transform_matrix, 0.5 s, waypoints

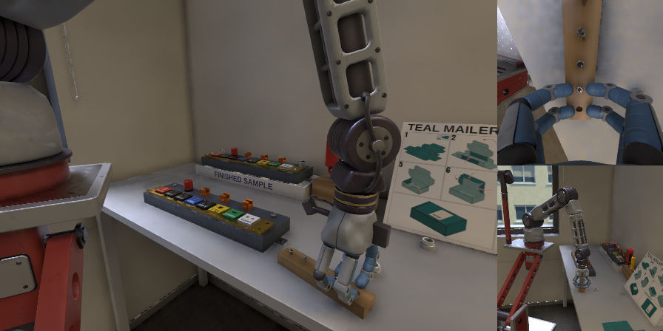R 28 -475 19, 1 -1 -100, 32 -95 1, 16, tips 18 -16 130, 18 16 130, -18 16 130, -18 -16 130. Camera -221 -188 324, 88 -39 -25, -41 -91 -1
matrix: 0.948 0.317 0.005 0.028 0.317 -0.948 -0.006 -0.475 0.003 0.007 -1.000 0.019; gripper: 0.016; thumb: 0.018 -0.016 0.130; index: 0.018 0.016 0.130; middle: -0.018 0.016 0.130; ring: -0.018 -0.016 0.130

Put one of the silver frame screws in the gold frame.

matrix: 0.948 0.317 0.005 0.028 0.317 -0.948 -0.007 -0.475 0.002 0.008 -1.000 0.016; gripper: 0.006; thumb: 0.018 -0.011 0.131; index: 0.018 0.011 0.131; middle: -0.018 0.011 0.131; ring: -0.018 -0.011 0.131
